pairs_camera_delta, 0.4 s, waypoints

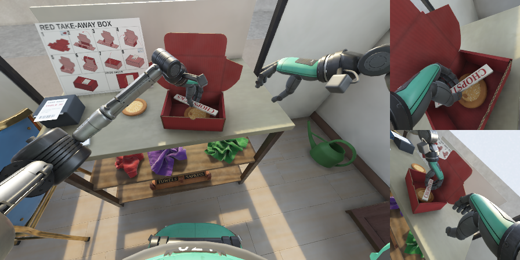R 228 -123 455, -19 40 90, -63 -75 20, 50, tips 15 14 124, 21 79 125, 4 79 125, -12 80 122, -28 82 109. L -3 -114 582, 0 63 78, -56 64 -52, 20, tips 15 -29 124, 21 -64 125, 4 -64 126, -13 -62 121, -27 -61 110. Base. Head 0 45. Camera 1286, 0 -61 -79

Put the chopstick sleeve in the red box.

R: position x=+0 y=+0 z=+0 grip=+1 thumb thumb_x=+0 thumb_y=+0 thumb_z=+0 index index_x=+0 index_y=+0 index_z=+0 middle middle_x=+0 middle_y=+0 middle_z=+0 ring ring_x=+0 ring_y=-1 ring_z=+0 | L: position x=-2 y=+23 z=+32 rotation rx=+0.0 ry=+1.8 rz=+2.2 grip=-11 thumb thumb_x=+0 thumb_y=-6 thumb_z=-1 index index_x=-1 index_y=+2 index_z=+0 middle middle_x=+1 middle_y=+2 middle_z=-1 ring ring_x=+0 ring_y=+1 ring_z=+0 little little_x=+0 little_y=-1 little_z=+0 | base forward=+0 left=+0 turn_left=+0.0
